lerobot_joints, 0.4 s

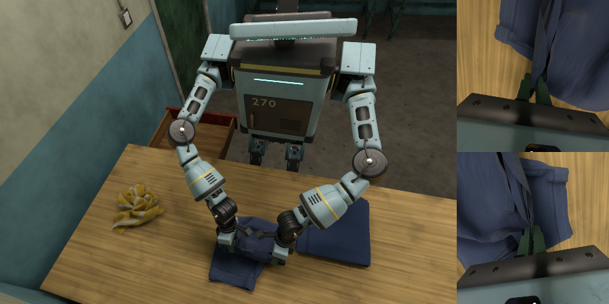R joints 87 14 -115 67 77 -43 -27, 578 -75 855, 34 15 -93, 94 0 34, 5. L joints 84 17 -109 68 72 -47 -29, 576 90 853, 34 -14 -93, -94 0 -34, 12. Torso joints 520. Base. Camera 839 88 1893, -55 -24 -80, -27 96 -10
{"right_j1.pos": 87.2, "right_j2.pos": 14.0, "right_j3.pos": -115.2, "right_j4.pos": 66.6, "right_j5.pos": 76.5, "right_j6.pos": -43.4, "right_j7.pos": -27.5, "right_grip.pos": 4, "left_j1.pos": 83.8, "left_j2.pos": 17.5, "left_j3.pos": -108.8, "left_j4.pos": 68.1, "left_j5.pos": 71.8, "left_j6.pos": -47.0, "left_j7.pos": -29.4, "left_grip.pos": 11, "t1.pos": 520.3, "forward.pos": 0.0, "left.pos": 0.0, "turn_left.pos": 0.0}

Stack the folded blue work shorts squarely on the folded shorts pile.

{"right_j1.pos": 86.1, "right_j2.pos": 13.4, "right_j3.pos": -114.6, "right_j4.pos": 64.4, "right_j5.pos": 78.0, "right_j6.pos": -43.5, "right_j7.pos": -29.4, "right_grip.pos": 0, "left_j1.pos": 83.1, "left_j2.pos": 16.8, "left_j3.pos": -108.5, "left_j4.pos": 66.2, "left_j5.pos": 73.0, "left_j6.pos": -47.0, "left_j7.pos": -31.2, "left_grip.pos": 6, "t1.pos": 520.3, "forward.pos": 0.0, "left.pos": -0.1, "turn_left.pos": 0.0}
